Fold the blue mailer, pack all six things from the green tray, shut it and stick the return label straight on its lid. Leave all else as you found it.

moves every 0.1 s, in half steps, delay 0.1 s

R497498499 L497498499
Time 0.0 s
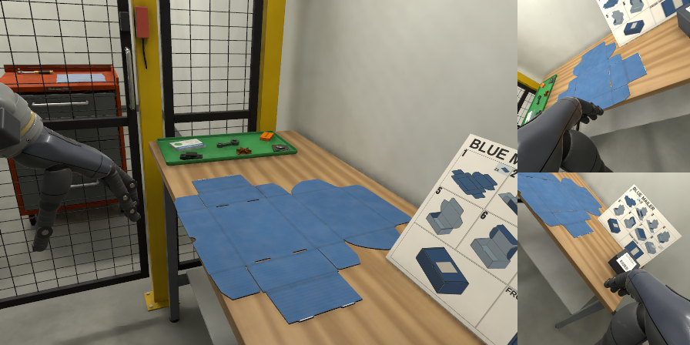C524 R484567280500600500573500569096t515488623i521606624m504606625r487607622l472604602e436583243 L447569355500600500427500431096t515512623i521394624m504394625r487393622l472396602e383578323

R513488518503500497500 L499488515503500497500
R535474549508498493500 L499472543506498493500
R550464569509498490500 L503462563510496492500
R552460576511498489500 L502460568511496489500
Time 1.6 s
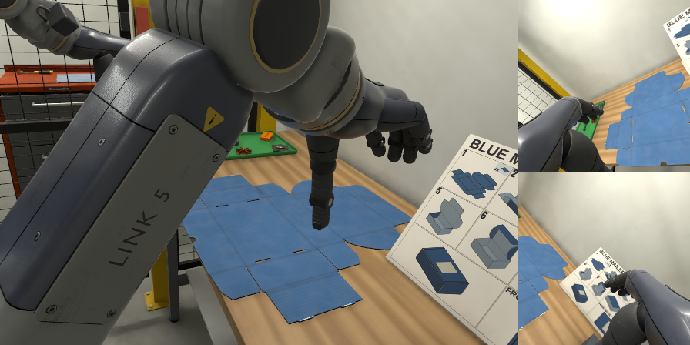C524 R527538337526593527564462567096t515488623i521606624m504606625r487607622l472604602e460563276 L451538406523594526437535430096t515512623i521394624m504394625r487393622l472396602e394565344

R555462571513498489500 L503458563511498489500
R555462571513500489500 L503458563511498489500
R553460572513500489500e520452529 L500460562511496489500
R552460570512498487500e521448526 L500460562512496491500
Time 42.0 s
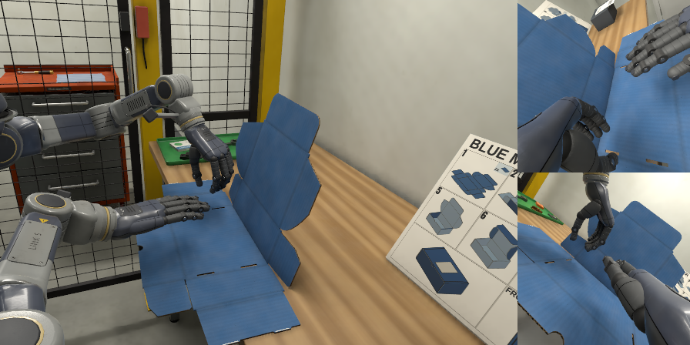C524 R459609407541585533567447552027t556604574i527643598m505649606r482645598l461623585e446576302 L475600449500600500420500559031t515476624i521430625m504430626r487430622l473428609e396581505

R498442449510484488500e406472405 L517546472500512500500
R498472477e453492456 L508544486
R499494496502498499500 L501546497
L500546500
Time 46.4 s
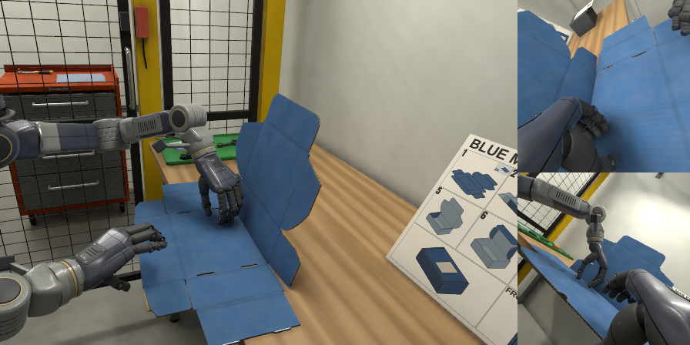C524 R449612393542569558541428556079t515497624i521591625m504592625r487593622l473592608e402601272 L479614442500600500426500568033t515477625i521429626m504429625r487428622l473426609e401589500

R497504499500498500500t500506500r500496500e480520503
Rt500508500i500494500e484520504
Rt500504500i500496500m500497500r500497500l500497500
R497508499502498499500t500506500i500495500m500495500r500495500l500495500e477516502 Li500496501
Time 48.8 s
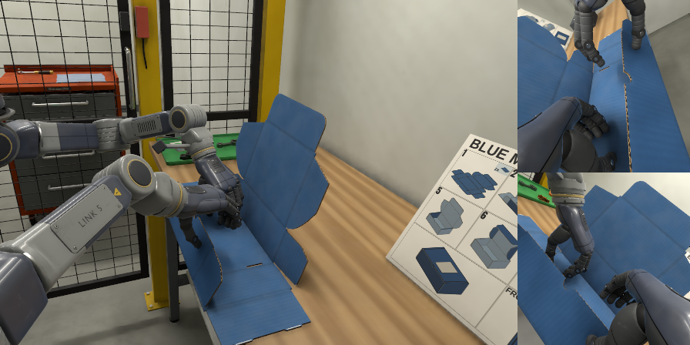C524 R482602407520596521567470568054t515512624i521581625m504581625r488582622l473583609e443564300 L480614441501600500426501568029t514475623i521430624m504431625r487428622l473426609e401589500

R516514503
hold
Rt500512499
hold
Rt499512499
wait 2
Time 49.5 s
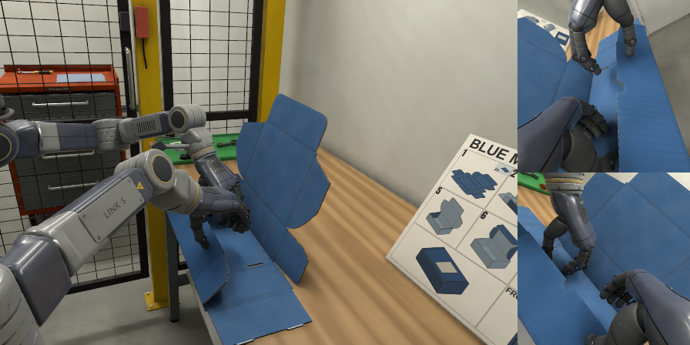C524 R485604408516597517568477569054t515512624i521581625m504581625r488582622l473583609e446563304 L479614442501600500426501567029t514474623i521430624m504431625r487428622l473426609e401589501

hold
hold
Rt499513499
Rt498513499
hold
hold
hold
hold
hold
hold
hold
Rt498513499
hold
hold
hold
Rt497513499
hold
hold
hold
hold
Rt498514499
hold
hold
hold
hold
hold
hold
hold
hold
hold
Rt497513499
hold
hold
hold
Rt498513498
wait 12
Rt498512499
R507508497e496498495
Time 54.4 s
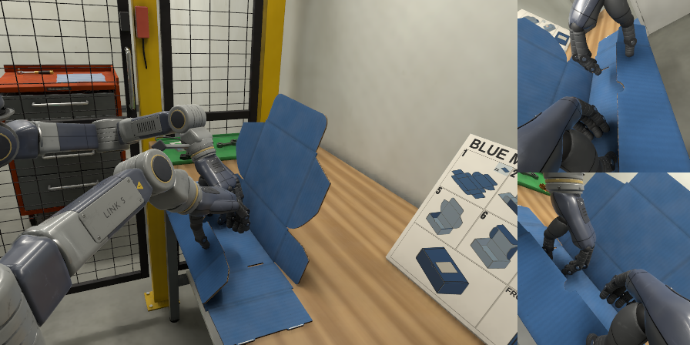C524 R485604408516597517568477569053t515513624i521581625m504581625r488582622l473583609e446563304 L479614442501600500426501567029t514474623i521430624m504431625r487428622l473426609e401589501

R488492490e488486485
R465474481e482486475
R447470477500500500500e484502474
R441478473t500502500e484510476
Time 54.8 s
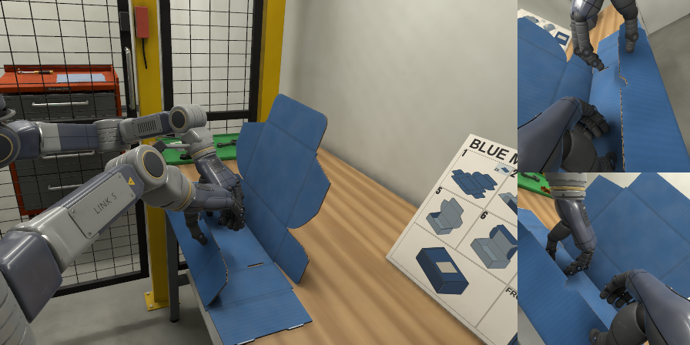C524 R481601407517597517568476569045t513521624i521581625m504581625r488582622l473583609e444560301 L480614442501600500426501568029t514475623i521431624m504431625r487428622l473426609e401589501

R447490467498504505500t500498500e484510474
R461494459497508508500t501493500i500501500m500501500r500501500l500501500e486520473
R486492446499516509500t502489501i500502500l500502500e479522467
R509488434501524508500i500501500l500501500e470508460
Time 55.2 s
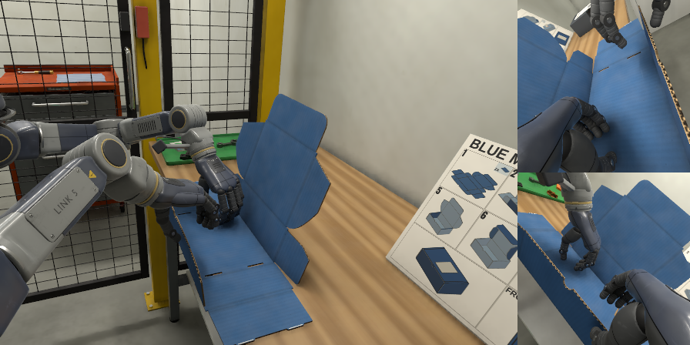C524 R469598400514598515571479568045t513521624i521581625m504581625r488582622l473584609e440563296 L480614442501600500426501568029t514474623i521430624m504431625r487428622l473426609e401589501

R521486430501526508500t501493500i500502500m500502500r500502500l500502500e465500460
R522484429501526508500t500495500i500502500m500503500r500503500l500502500e464498462
R522484429502526510500t500496500i500503500l500502500e466504466
R521484437501524508500l500501500e478520476
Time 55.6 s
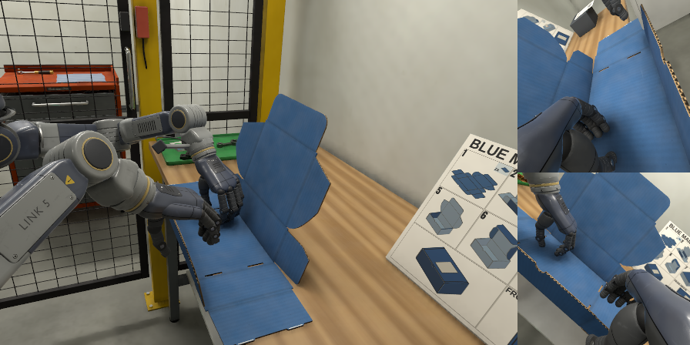C524 R472594385511598514583483553057t515511624i521583625m504584625r488584622l472586609e433564287 L480614442501600500426501568029t514474623i521431624m504431625r487428622l473426609e401589501

R513490461500516506500e493526488
R506498487e498508494
R502502499500500500500
hold
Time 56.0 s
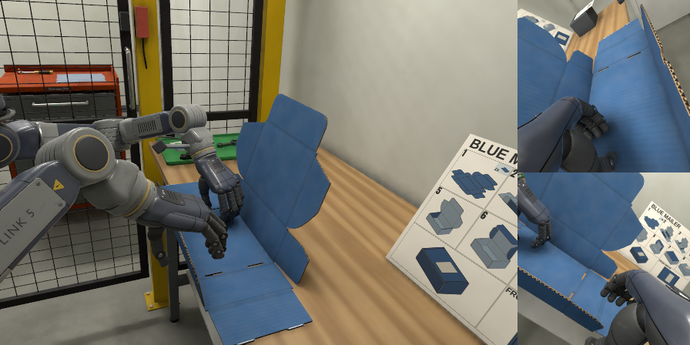C524 R475592376508599514590487542061t515509624i521585625m504585625r488585622l472587609e430568283 L480614442501600500426501568029t514475623i521431624m504431625r487428622l473426609e401589501

hold
R491510521503490490500t500502500i500499500r500499500l500499500
R481518541507480480500t500501500r500498500l500498500
R477522552510476477500t500506500i500497500m500499500
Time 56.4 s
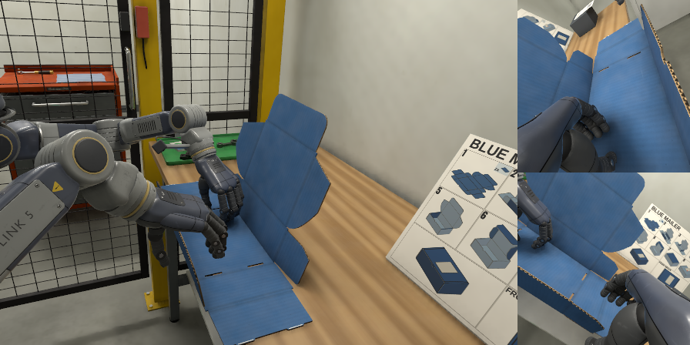C524 R475593377511598515588483545061t515509624i521585625m504585625r488585622l472587609e430569283 L480614442501600500426501568029t514475623i521431624m504431625r487428622l473426609e401589501

R478522549512476476500t500502500m500497500r500498500l500498500
R478522549512476476500t500507500i500496500m500498500
R477522547510476477500t500501500i500498500m500497500r500498500l500498500
R478524549510476477500t500504500i500497500m500499500l500499500e500552506
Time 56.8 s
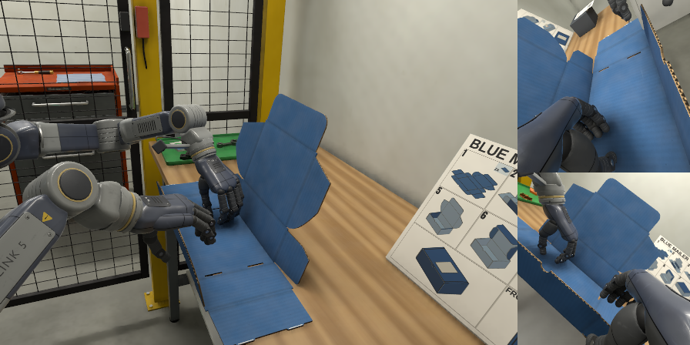C524 R470597389525593526574464557055t515513624i521582625m504583625r488583622l472584609e431580284 L480614442501600500426501568029t514475623i521431624m504431625r487428622l473426609e401589501

R484520547510476477500t500498500i501500500m500499500r500499500e498550507
R510506537509486484500i500501500m500499500e507532512
R538492528506496493500i500501500
R557490526497500503500
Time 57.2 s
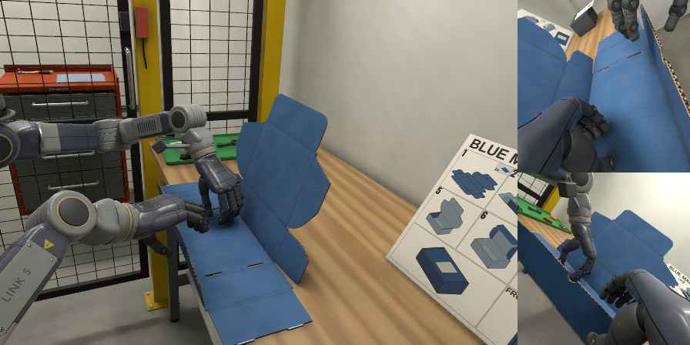C524 R468600399534586537557449565052t515514624i521580625m504582625r488582622l472583609e432589286 L480614442501600500426501567029t514474623i521431624m504431625r487428622l473426609e401589501

R559496527489500511500
R560506529481500518500
R558514529476500522500e547436555 Le497512499
R553524527477500519500t498504500e540454555
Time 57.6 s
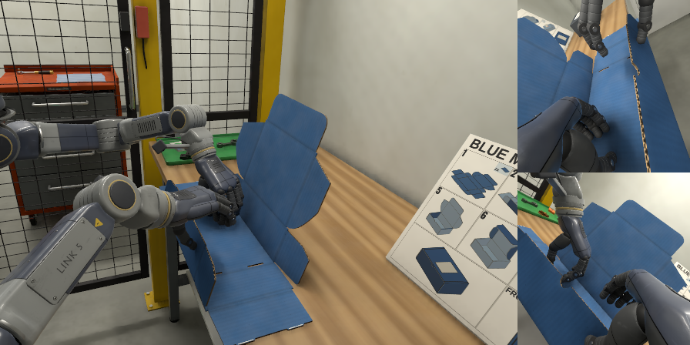C524 R480600404527591531561459568056t516509625i521581625m504581625r488582622l472583609e440581294 L480614442501600500426501567029t514474623i521431624m504431625r487428622l473426609e401589501

R545530522482500515500e529478549 Le497510499
R528524511490500508500t498507499
Rt496512500
Rt495515500
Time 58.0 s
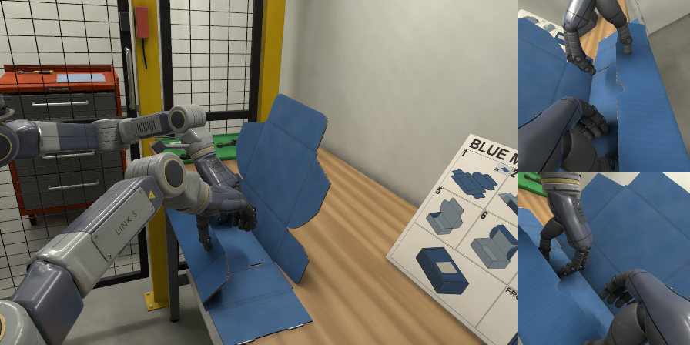C524 R488604408515597518564477573063t518503624i521581625m504581625r488582622l472583609e447573304 L479614442501600500426501567028t514474623i521430624m504431625r487428622l473426609e401589500

Rt495517500
Rt494519499
Rt494521499
Rt493522499
Rt495521498
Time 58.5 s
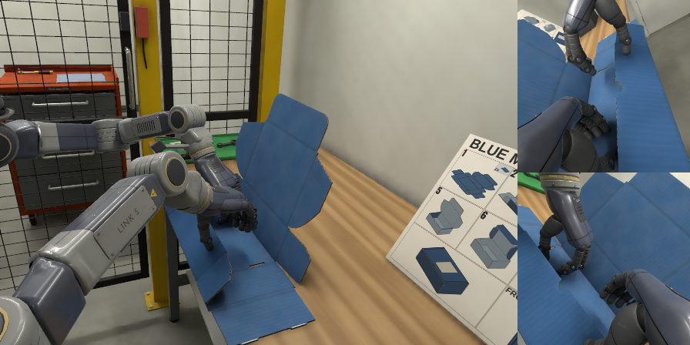C524 R488604408515597517565478573060t516506624i521581625m504581625r488582622l472583609e447573305 L480614442502600500426501567028t514473623i521431624m504431625r487428622l473426609e401589501

Rt496521498
R507512502t498520498
Lt502497500
R505514502t501517498 Lt502498501i500501501
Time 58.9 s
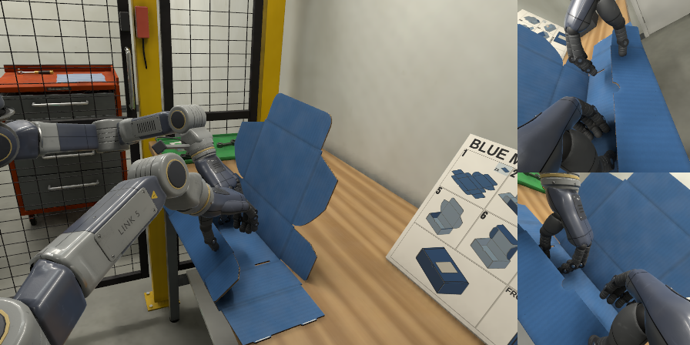C524 R488604408515597517565477573053t511513624i521581625m504581625r488582622l472583609e447573304 L480614442502600500426501567026t514472622i521431624m504431625r487428622l473426609e401589501

R505518502t502515499
R506522504t503515499 Lt502499501
R508524503t504514499 Lt502501501
Rt504513499 Lt502502501i501500500
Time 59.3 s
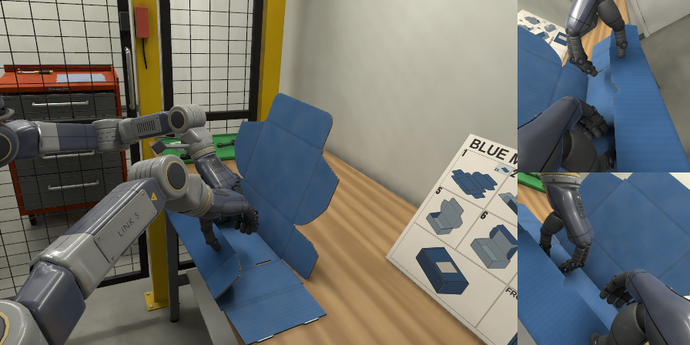C524 R489605408516597517565477573051t511515624i521581625m504581625r488582622l472583609e447574304 L480614442502600500426501567026t513472623i520431625m504430625r487428622l473426609e401589501

Rt505512499 Lt502503501i501499500m500499500
hold
Rt506511500 Lt502504501
hold
Rt507510500
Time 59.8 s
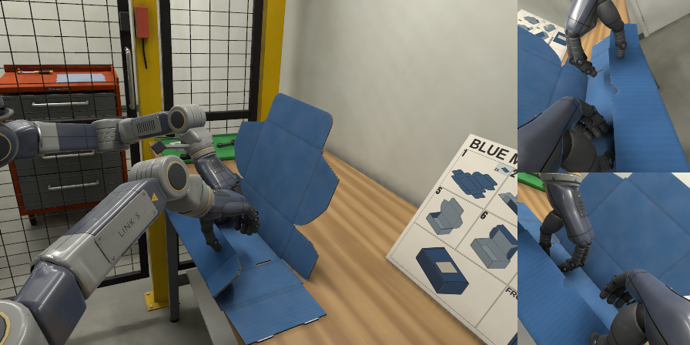C524 R489605408516597517565477573050t512515624i521581625m504581625r488582622l472583609e447574305 L479614441501600500426501567026t512472623i520431624m504430625r487428622l473426609e401589500

R504522505t507509500 Li501498501
Rt507509500 Lt503504502
Rt508509500
Rt508508500
Lt503505501
Rt509507500
hold
Rt509506500
Rt509506500
hold
Rt510505500
hold
Rt510505500
Rt509505500
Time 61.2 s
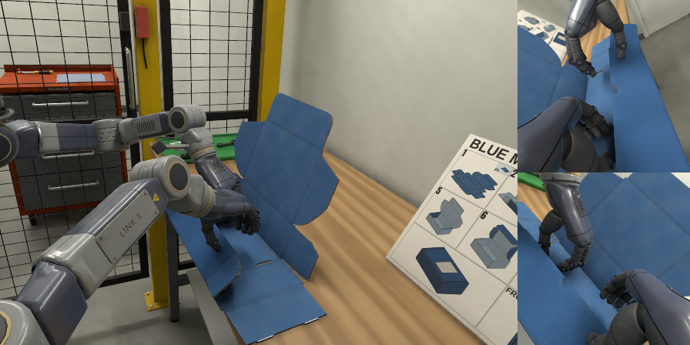C524 R489605408516597516564477573052t516513624i521581625m504581625r488582622l472583609e447574305 L480614441502600500426501568026t512472623i521432624m504430625r487428622l473426609e401589500

hold
Rt508505500
hold
hold
Rt506506500
Rt505506500
Rt504506500
hold
Rt503506500
hold
Rt502506500
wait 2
Rt502507500
hold
Rt501507501
hold
